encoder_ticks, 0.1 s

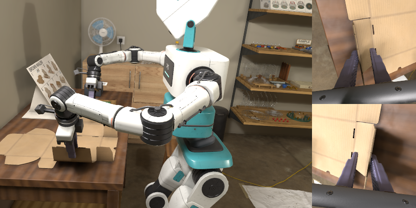R joints 81 53 -85 103 99 -69 53, 470 -151 87, 4 42 -91, -9 -90 -42, 28. L joints 77 51 -77 87 -77 80 -151, 503 205 87, -3 -42 -91, -8 -90 42, 28. Torso joints 331. Base. Camera 371 1118 604, -16 -93 -33, -99 14 9
2972,2646,1084,3216,3178,1258,2647,28,2923,2628,1172,3041,1174,2957,325,28,331,0,0,2048

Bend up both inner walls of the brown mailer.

3030,2578,1052,3207,3159,1217,2724,28,2961,2590,1157,3073,1135,2981,408,27,330,0,0,2048
